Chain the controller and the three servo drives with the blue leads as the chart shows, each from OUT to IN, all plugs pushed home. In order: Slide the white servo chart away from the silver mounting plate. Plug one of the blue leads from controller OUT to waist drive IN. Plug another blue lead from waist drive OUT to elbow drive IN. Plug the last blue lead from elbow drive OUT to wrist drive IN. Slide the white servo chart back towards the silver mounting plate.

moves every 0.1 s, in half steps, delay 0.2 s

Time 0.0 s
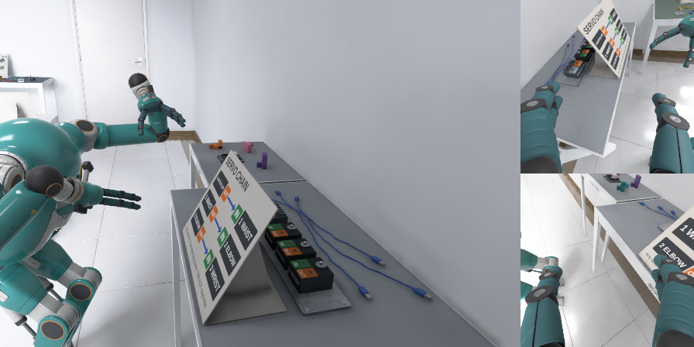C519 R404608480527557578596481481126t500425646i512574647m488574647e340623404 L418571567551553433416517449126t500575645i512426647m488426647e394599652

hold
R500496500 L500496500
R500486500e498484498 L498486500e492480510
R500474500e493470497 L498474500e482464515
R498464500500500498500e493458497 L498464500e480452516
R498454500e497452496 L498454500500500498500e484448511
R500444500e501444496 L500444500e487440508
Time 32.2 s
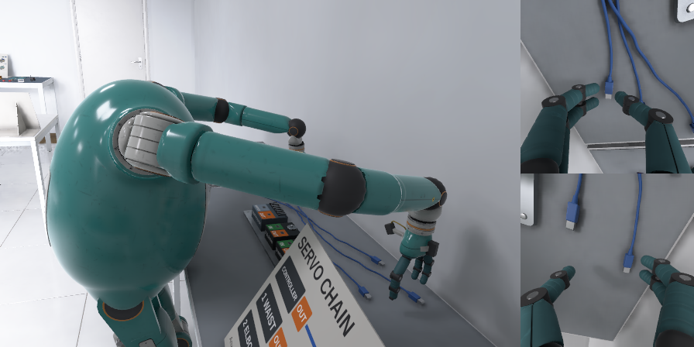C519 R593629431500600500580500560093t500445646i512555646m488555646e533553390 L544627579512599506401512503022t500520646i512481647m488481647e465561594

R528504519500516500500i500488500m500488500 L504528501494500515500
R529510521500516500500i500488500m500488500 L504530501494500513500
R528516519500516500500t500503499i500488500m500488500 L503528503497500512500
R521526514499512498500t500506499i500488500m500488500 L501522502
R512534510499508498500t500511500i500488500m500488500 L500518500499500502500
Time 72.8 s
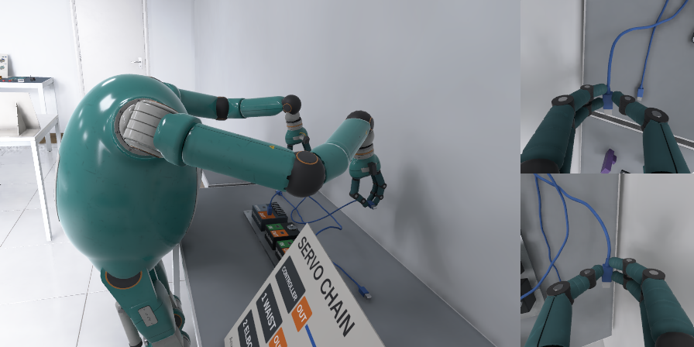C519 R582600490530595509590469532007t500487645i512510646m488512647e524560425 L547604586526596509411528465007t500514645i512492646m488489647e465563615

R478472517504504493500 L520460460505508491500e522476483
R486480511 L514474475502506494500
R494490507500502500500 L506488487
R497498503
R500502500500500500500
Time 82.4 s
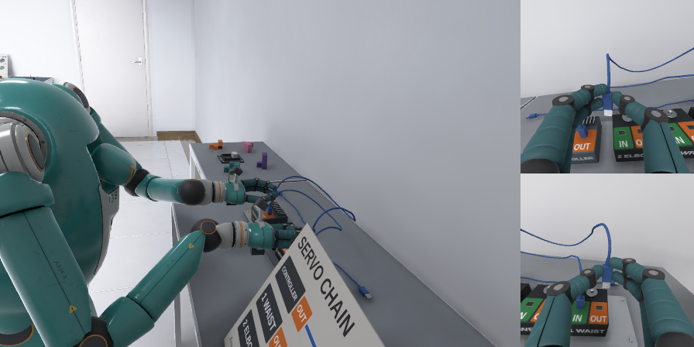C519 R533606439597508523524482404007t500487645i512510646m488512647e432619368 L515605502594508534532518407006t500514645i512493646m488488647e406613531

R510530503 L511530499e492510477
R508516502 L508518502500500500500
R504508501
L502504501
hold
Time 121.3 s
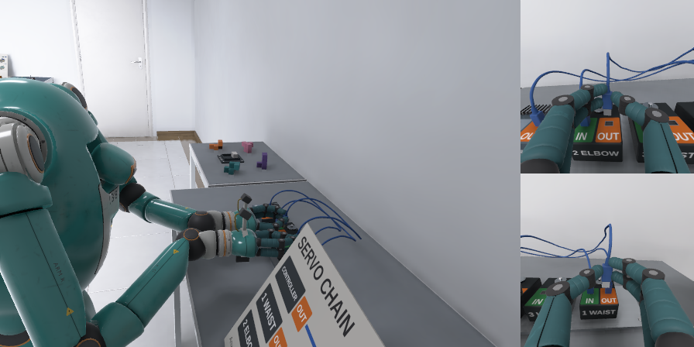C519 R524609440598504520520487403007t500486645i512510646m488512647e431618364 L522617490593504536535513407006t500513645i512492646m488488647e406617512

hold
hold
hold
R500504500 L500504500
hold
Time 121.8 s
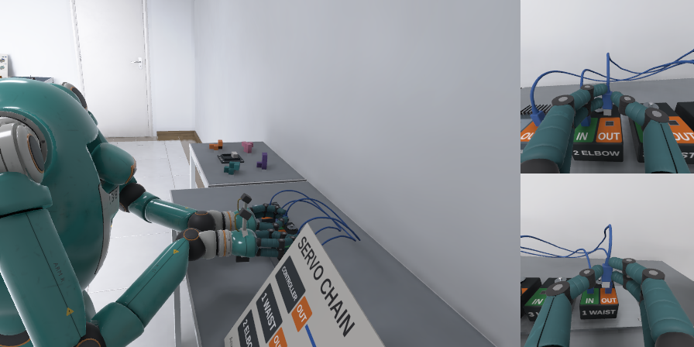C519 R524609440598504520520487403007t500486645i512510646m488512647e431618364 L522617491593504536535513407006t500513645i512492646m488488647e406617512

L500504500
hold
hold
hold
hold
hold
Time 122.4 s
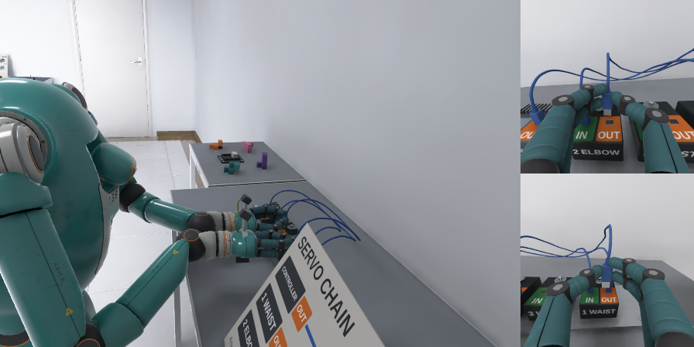C519 R524609440598504520520487403007t500486645i512510646m488512647e431618364 L522617491593504536535513407006t500513645i512492646m488488647e406617512

L500502500496500499500
L500506500494498498500
L498510499494498498500
L498512499494498498500
L498512499494498498500
L500510500494498498500
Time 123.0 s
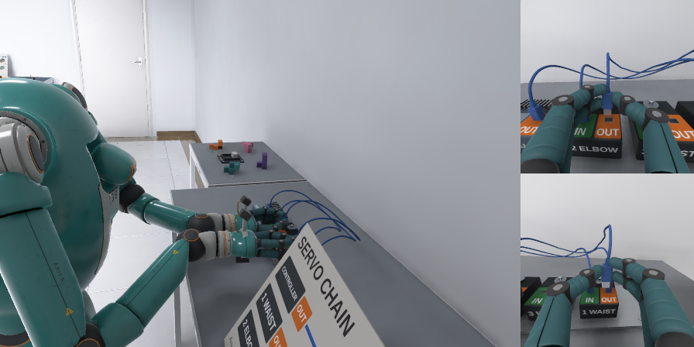C519 R524609440598504520520487403007t500486645i512510646m488512647e431618364 L522619491593504537537510407006t500513645i512492646m488488647e406617511

L500510500
L500512500
L500512500
L500512500
L500514500
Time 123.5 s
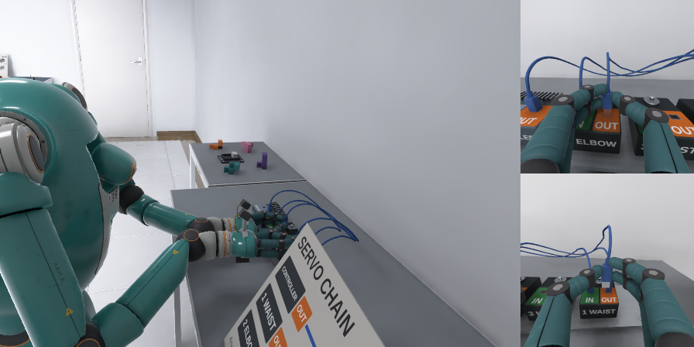C519 R524609440598504520520487403007t500486645i512510646m488512647e431618364 L522622491592504538538506408006t500513645i512492646m488488647e405618510

R502502501 L500514500
hold
R502500501 L502498501500500500500
L501492502
hold
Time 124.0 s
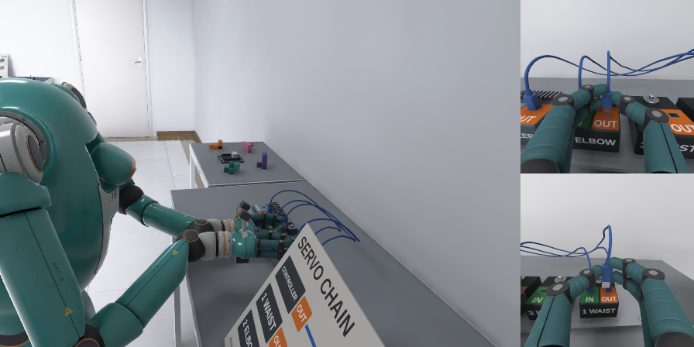C519 R524610440598504520520487403007t500486645i512510646m488512647e431618364 L522623490592504538538506408006t500513645i512492646m488487647e406617509

L502492501
hold
hold
hold
hold
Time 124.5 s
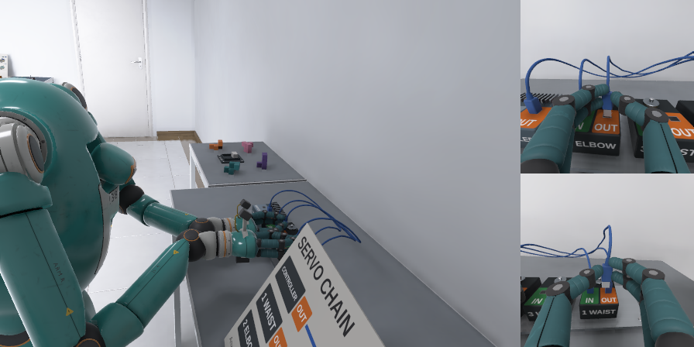C519 R524609440598504520520487403007t500486645i512510646m488512647e431618364 L522621491592503538538506408005t500513644i512494645m488488647e406617510

hold
L500502500
L498510499
L498516499
L498522499
L498526499e489506486
L498528499e483510480
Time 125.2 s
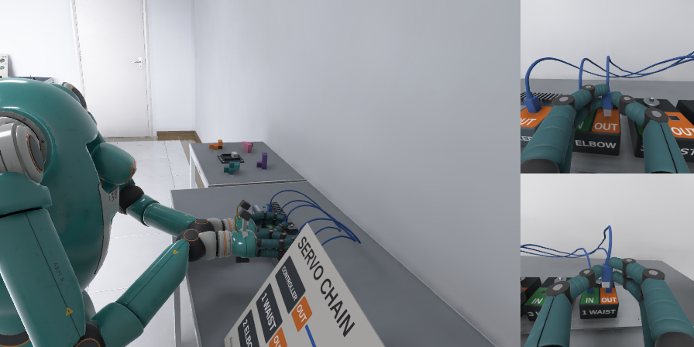C519 R524609440598504520520487403007t500486645i512510646m488512647e431618364 L522622491592503538538506408005t500513644i512494645m488487647e406617510

L497526497e486510485
L497524497
L499512498498502506500
L497502497
L497502497
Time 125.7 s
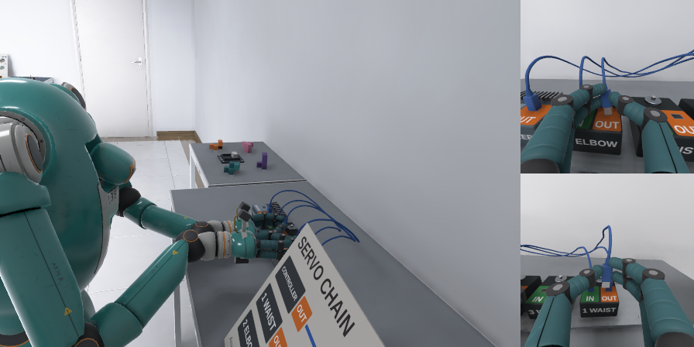C519 R524610440598504520520487403007t500486645i512510646m488512647e431618364 L522623491592501538538506408005t500510644i512490647m488486648e404618507

hold
hold
L499504498
L499502498
L499498498
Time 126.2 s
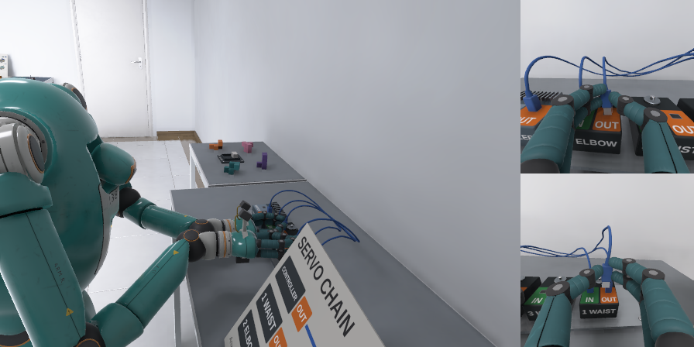C519 R524609440598504520520487403007t500486645i512510646m488512647e431618364 L522622491593503538537506408005t500510644i512491646m488486648e404619507

L499492498
L498482499
L498476501
L499478502i500512494m500517492
L500486500
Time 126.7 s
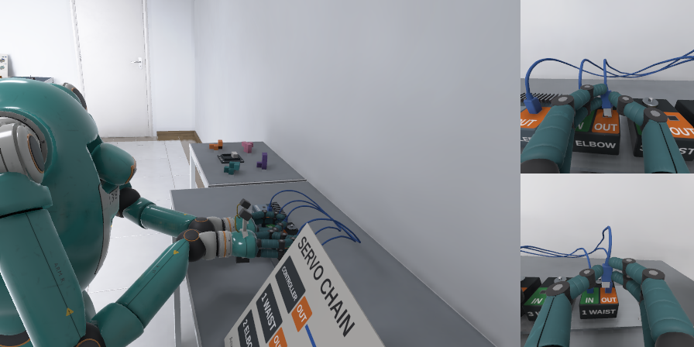C519 R524609440598504520520487403007t500486645i512510646m488512647e431618364 L522620491593504537537506407004t500510644i512492646m488486648e403619507

hold
hold
hold
L500500500
hold
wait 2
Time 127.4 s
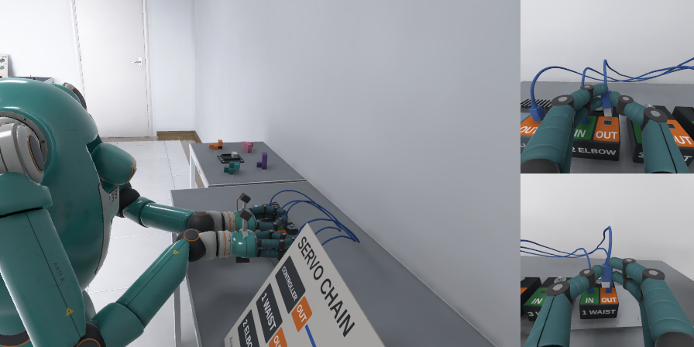C519 R524609440598504520520487403007t500486645i512510646m488512647e431618364 L522617491593504537537506407004t500511644i512492646m488487647e403619507

hold
L500502500
L500506500
L500508500
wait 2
R498492499498498499500 L494496500501500502500
R496484499498496501500 L486492498503502505500
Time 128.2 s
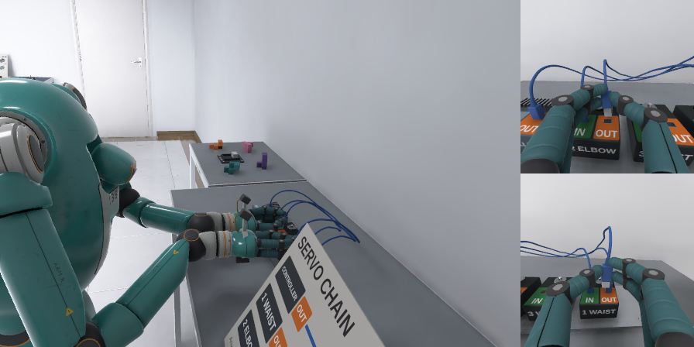C519 R524609440598504520520487403007t500486645i512510646m488512647e431618364 L522618491593504537537506407004t500511644i512492646m488487647e403619507

R493480496494494505500 L475486499504506507500
R489480495490492505500 L467478499505510510500
R487478494488490507500 L460472501507512512500e474508532
R485476494485488510500 L455470503508514515500e475504541
R483474493481484513500 L454468514511516520500e476502551
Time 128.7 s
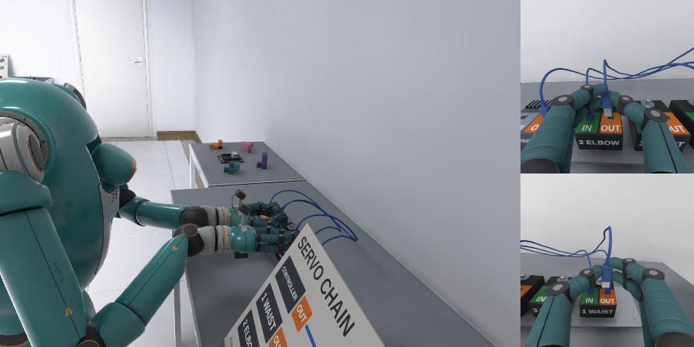C519 R523605439597507524524483405007t500486645i512510646m488512647e433616360 L517615490594508534533511406004t500511644i512492646m488487647e399621509

R481476492479482515500 L453468524512518522500e481496563
R482476491477480516500 L453468538513520527500t500486493i500501500m500518492e488486582
R481476492474478517500 L456468552512524529500e493472596
R479476492474478517500t500515494i500489496m500488495 L458468558514526529500e496460605
R479476492473478519500t500516493i500488495m500486494 L457468560516526530500e500448606
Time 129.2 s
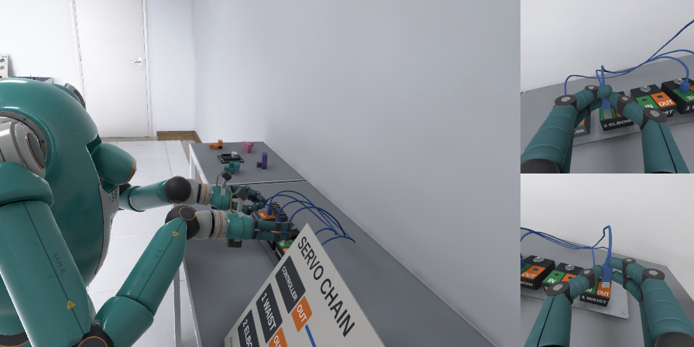C519 R518599438591523535541471413007t500486645i512510646m488512647e442604349 L504606495595523520514524404000t500509643i512498643m488486647e394620525

R481478492473476519500t500518491i500486494m500485493 L455468560516524532500i500500501m500520491e500438604
R481476492472476519500 L457468560516524532500e500428600
R482476491472476519500 L457468560516526532500
R481478492473476521500 L457470562514526531500
R481480492473476521500 L457470560514526531500
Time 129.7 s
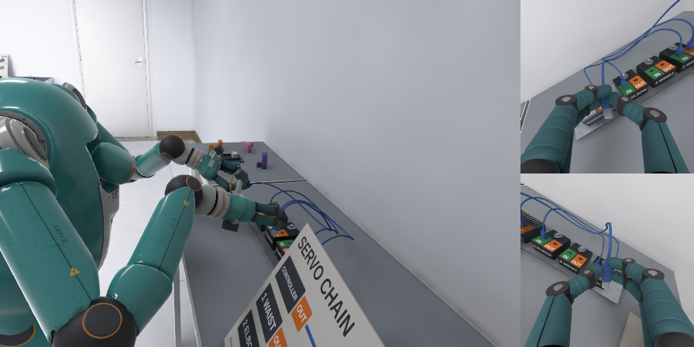C519 R512593436577547544563460433007t500487645i512510646m488512647e454583339 L492598510588547503483537409000t500509643i512498644m488486647e393606553

R481484492473476519500 L459476561516526532500
R483492493473476519500 L460486563516526532500
R485504494472478519500t500515493i500488495m500487494 L460500565514524531500
R487514494472478519500t500514494i500490496m500488495 L463512570514524531500t500488494i500497501
R487524494473476519500t500512495i500491496m500489496 L464524573514526531500t500491496i500494503m500517493
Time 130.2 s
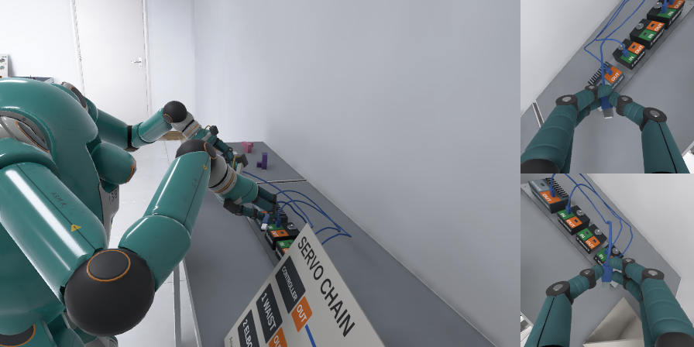C519 R507589434556570544582460459007t500487645i512510646m488512647e461564336 L480591526571570492451541423000t500509643i512498644m488486647e387584572

R487528494473476519500 L464528573514526531500
R487530494473478519500 L464530573516526532500t500490495i500498501m500518492
R487530494472478519500 L465530571516524530500t500494497i500505497m500513495
R489532495472478519500 L465532571514524529500t500495498i500505497m500512495
R488534497474478517500 L467534570514524529500t500496499i500503499m500511496
